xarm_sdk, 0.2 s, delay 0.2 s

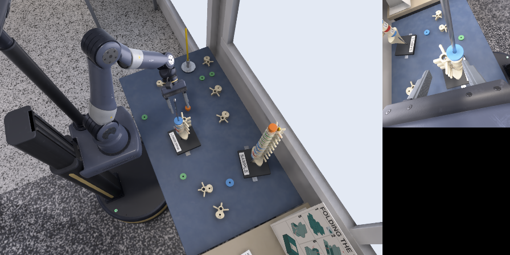R 403 -16 265, -1 -67 -74, -100 1 0, 67. Base. Camera 253 -581 1287, 14 40 -91, 92 -39 -3
arm.set_servo_cartesian([403.0, -16.0, 264.7, -179.8, -42.2, -91.0])
arm.set_gripper_position(518)
base.move(0.0, 0.0, 0.0)

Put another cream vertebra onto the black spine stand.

arm.set_servo_cartesian([474.6, 40.9, 222.3, -180.0, -41.8, -83.5])
arm.set_gripper_position(753)
